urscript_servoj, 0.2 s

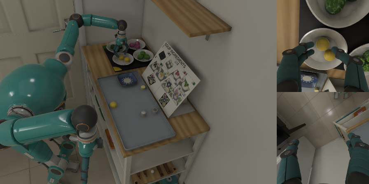R joints 7 141 37 64 -49 110 100, 469 -406 312, 0 0 -100, 0 100 0, 126, tips 0 -75 146, 12 74 147, -12 74 147. L joints 96 125 -76 93 -69 84 34, 368 605 66, 0 1 -100, 75 66 0, 46, tips 0 32 145, 12 -31 146, -12 -31 146. Torso joints 353. Base. Camera 642 -784 1039, -6 72 -69, 99 15 7
servoj([0.1144, 2.4594, 0.6389, 1.1134, -0.8517, 1.9210, 1.7440]) # right
rq_move(0) # right
set_thumb([0.000, -0.075, 0.146]) # right
set_index([0.012, 0.074, 0.147]) # right
set_middle([-0.012, 0.074, 0.147]) # right
servoj([1.6710, 2.1732, -1.3274, 1.6265, -1.2078, 1.4666, 0.5926]) # left
rq_move(162) # left
set_thumb([0.000, 0.032, 0.145]) # left
set_index([0.012, -0.031, 0.146]) # left
set_middle([-0.012, -0.031, 0.146]) # left
set_torso([0.353])
set_base([0.000, 0.000, 0.0000])

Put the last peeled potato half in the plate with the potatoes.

servoj([0.1136, 2.4597, 0.6389, 1.1127, -0.8515, 1.9207, 1.7434]) # right
servoj([1.6949, 2.1781, -1.2293, 1.6984, -1.2087, 1.5559, 0.5568]) # left
rq_move(161) # left
set_index([0.012, -0.030, 0.146]) # left
set_base([0.000, 0.000, 0.0001])
